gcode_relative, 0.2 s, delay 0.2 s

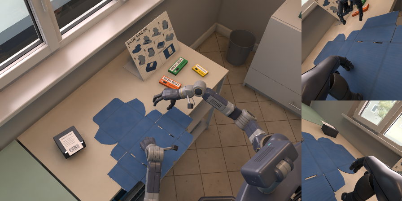R 665 -153 64, 25 30 -92, 76 53 38, 64, tips 15 7 125, 23 86 126, 6 86 125, -10 40 66, -22 39 60. L 535 67 18, 0 0 -100, -85 53 0, 71, tips 15 -3 125, 24 -90 125, 6 -90 125, -10 -40 67, -22 -39 60. Base. Camera 86 558 1458, 38 -41 -83, -72 -69 1

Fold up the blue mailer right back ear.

T1 G91 G1 X10.6 Y1.8 Z-1.5 A3.0 B-4.9 C6.1 S46.2
T1 M100 (thumb) 0.8 14.0 -0.9
T1 M100 (index) 0.0 -6.0 0.0
T1 M100 (middle) 0.0 -6.6 -0.9
T1 M100 (ring) 0.0 0.3 -2.6
T1 M100 (little) 0.8 0.0 -2.1
T2 G91 G1 X-0.3 Y-0.3 Z-0.4 A0.4 B-5.2 C0.0 S71.6
